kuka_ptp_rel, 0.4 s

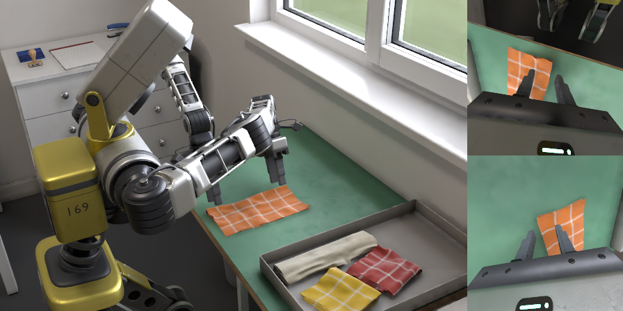R joints 95 -20 -114 43 -78 95 60, 482 52 37, 0 -37 -93, 0 -93 37, 40. L joints 111 38 -122 135 87 -44 94, 289 52 39, 0 -37 -93, 0 93 -37, 40. Torso joints 301. Base. Camera -151 -1078 875, 35 79 -50, 90 -43 -5

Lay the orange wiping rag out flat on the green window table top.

R: PTP_REL {A1 -0.10, A2 -1.53, A3 0.77, A4 -2.92, A5 0.47, A6 0.42, A7 -1.25}
L: PTP_REL {A1 1.27, A2 1.44, A3 -0.03, A4 0.69, A5 1.51, A6 -1.58, A7 -1.45}
